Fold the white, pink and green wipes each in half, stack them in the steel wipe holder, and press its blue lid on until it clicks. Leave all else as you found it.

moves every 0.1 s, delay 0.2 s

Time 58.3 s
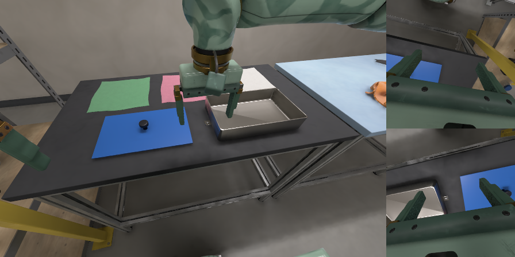C548 R502560315500600500402500480110e574503307 L422548275500600500402500479110e365507231

hold
B501498500
B503493500
R501500500 L501499500 B506487500
B509480500
B512473500
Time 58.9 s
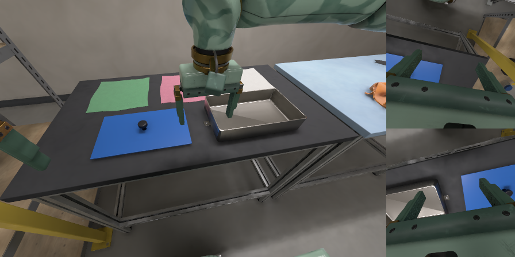C548 R502560315501600500402501480110e575503307 L422548275501600500402501479110e366507232

L501500500 B515467500
B517462500
B520456500
B522452500
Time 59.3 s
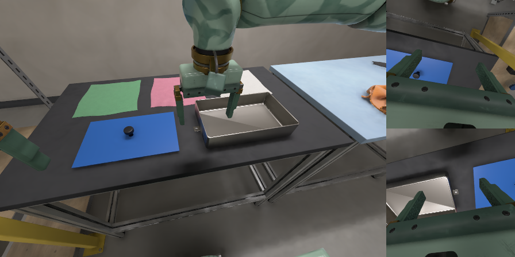C548 R502560315501600500402501480110e573503306 L422548275501600500402501479110e364507230

B523450500
B524446500
B525444500
B526444500
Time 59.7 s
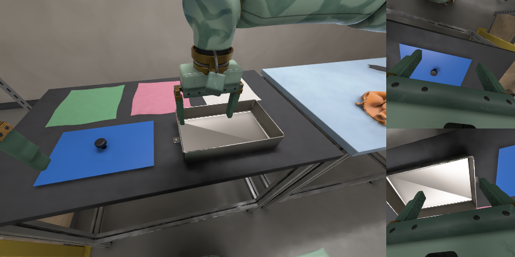C548 R502560315500600500402500480110e574503307 L422548275501600500402501479110e365507231

B525444500
B524445500
B524447500
B523450500
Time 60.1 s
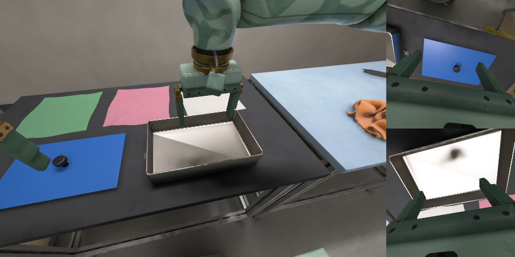C548 R502560315500600500402500480110e572503305 L422548275500600500402500479110e363507229

B521454500
B519458500
B517463500
B514468500
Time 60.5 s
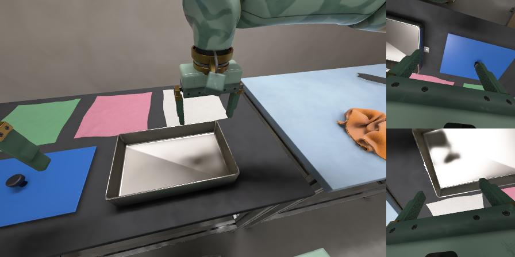C548 R502560315500600500402500480110e572503305 L422548275500600500402500479110e363507230

B512475500
B509481500
B505488500
hold
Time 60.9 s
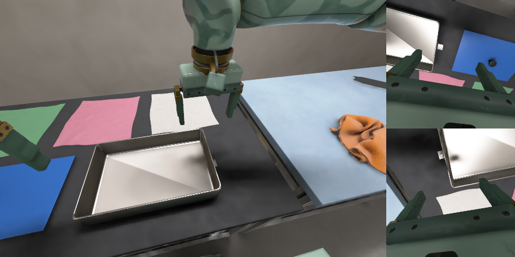C548 R502560315500600500402500480110e573503306 L422548275500600500402500479110e364507231

hold
hold
hold
hold
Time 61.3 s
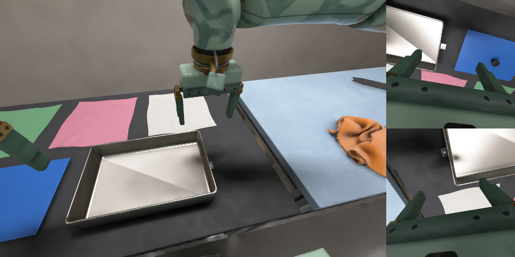C548 R502560315500600500402500480110e574503307 L422548275500600500402500479110e365507232

hold
hold
R500503500 L500502500e498509505
R500510501e500513505 L500510501e496524513
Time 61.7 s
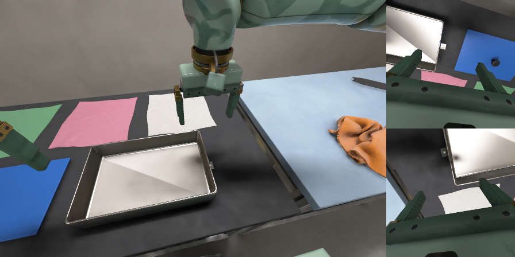C548 R502560315500600500402500480110e574503307 L422548275500600500402500479110e365507231

R500518501499500500500e500523509 L500518502499500500500e494536518
R500521501e500526510 L500521501e495540518
R500517499e501523509 L500517499500500500500e496535515
R501508497501500500500e501514505 L501509497501500500500e497524511
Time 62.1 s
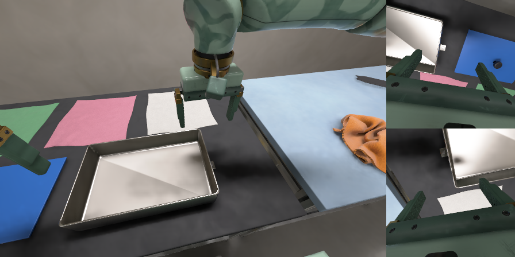C548 R503561313500600499402500480110e575504306 L422549273501600499402500480110e364511233

Le499511506
hold
hold
hold
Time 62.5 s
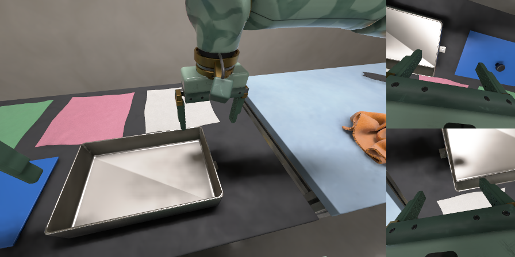C548 R503559310500600500402500480110e576505306 L423547270501600500402501480110e363517236

R500500509499507500460 L506502514500493499460
R500500517499515501460 L512504528499486499460
R500501523498518501460 L515506535498483499460
R500500523498518502473 L515507535499482498478
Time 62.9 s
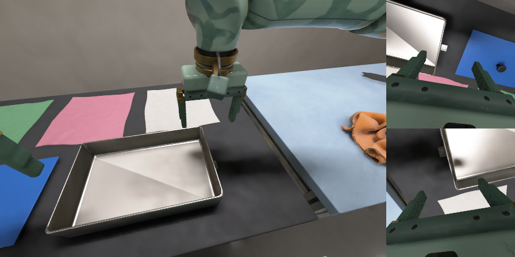C548 R503559313500600499401500487090e576506307 L424548274501600500404501473078e364517238

R500499521499518502500 L515507534500482498500
R500500521499518501500 L515508535500482498500
R500501522498517501500 L515508535500482498500
R500501522498517501500 L514509535500482498500
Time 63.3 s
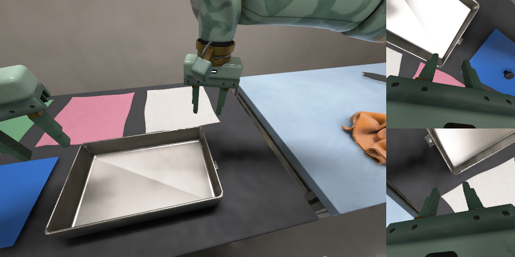C548 R503559322497600497401498513047e576508307 L431551288504600498414502449048e370517251

R500500522499518501500 L514509535500483498500
R500500522499518501500 L515509535500483498500
R500501522499517502500 L515509535500482498500
R500501522499517502500 L515510535500482499500
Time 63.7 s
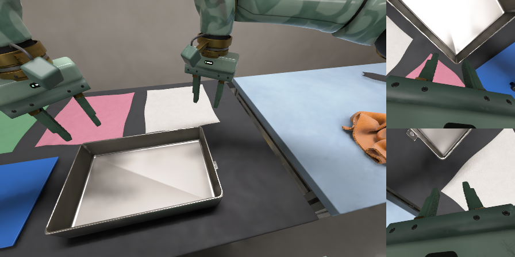C548 R503560330495600495407498536047e574509309 L436554301507600497428503431048e376519261

R500501521499518501500 L515510535499482499500
R500501521499518501500 L514510535500482498500
R499502522499518501500 L514511535500482498500
R499503522498517501500 L514511535500483498500
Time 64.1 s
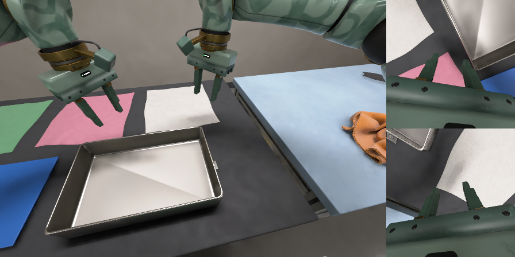C548 R503560341492599494421497561047e572511310 L443559318510599497451502413048e385522271

R500507522498517501500 L515512535500483498500
R500510522499518502500 L515513536500482498500
R500512522499518502500 L514513536500482499500e529513518
R500514522499518501500 L514514535500482499500
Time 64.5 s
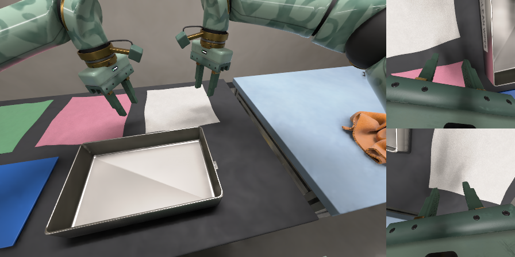C548 R502563351489599494440498580047e568514311 L450564333513599499474502403048e395525279

R500516522499518501500 L515515535500482498500
R500518523499518501500 L515515536501482498500
R500519522499517501500 L514514536501483499500
R499517520499516501500 L513513534500484499500
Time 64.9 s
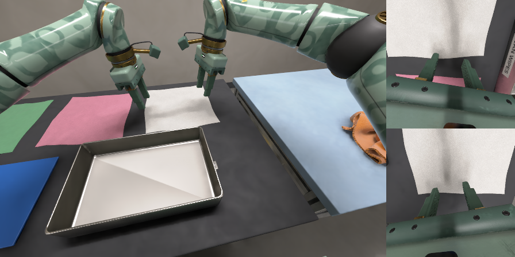C548 R502569360485599495463499593047e564519313 L456570348516599500500500400048e408530287

R500511513500510501500 L508509521500489499500
L503503507
R499498499501501500500
R499498499
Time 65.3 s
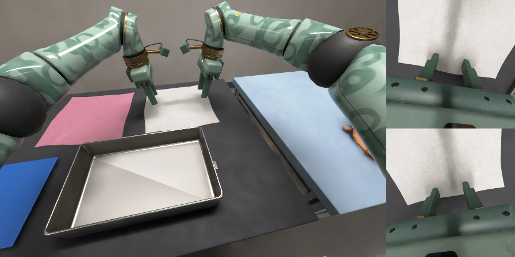C548 R502576367483598496481501598047e559524315 L460575359517598502519499402048e424531291

hold
hold
L500499500
R500498499
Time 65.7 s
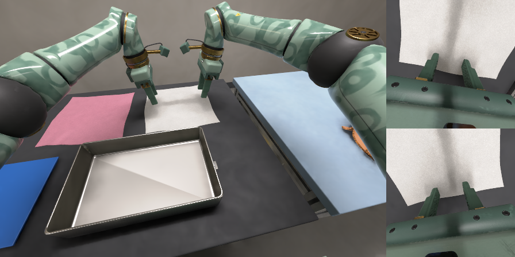C548 R502575367483599497481500598047e560524315 L460575359517598503519499402048e424532291

R501498499
hold
hold
R500499499
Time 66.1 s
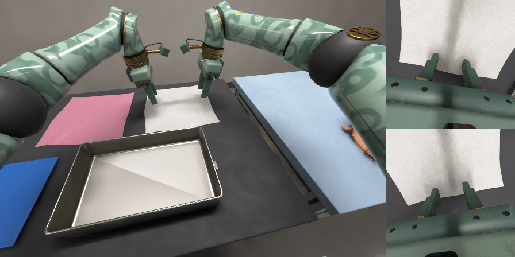C548 R502575367483599497481500598047e560524315 L460575360517598503519499402048e425532291

hold
R500501497500499500500 L499502496501499500500
R500505494500498500500 L497506491501498501500
R500510493500498501500 L495511489
R500513493 L496513490
R501516495 L498515492
